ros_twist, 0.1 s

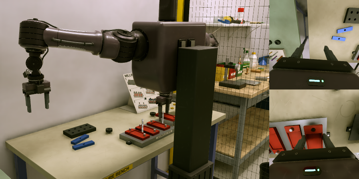R 361 -356 929, 1 0 -100, 8 -100 0, 59. L 464 392 1103, 0 0 -100, -1 -100 0, 72. Base. Camera -705 873 1500, 71 -66 -25, -67 -74 1

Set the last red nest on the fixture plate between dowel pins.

right_twist: {linear: {x: 0.000, y: -0.003, z: -0.027}, angular: {x: 0.00, y: 0.00, z: 0.00}}
right_gripper: {position: 0.049}
left_twist: {linear: {x: 0.000, y: 0.000, z: 0.000}, angular: {x: 0.00, y: 0.00, z: 0.00}}
left_gripper: {position: 0.072}
cmd_vel: {linear: {x: 0.000, y: 0.000}, angular: {z: 0.00}}
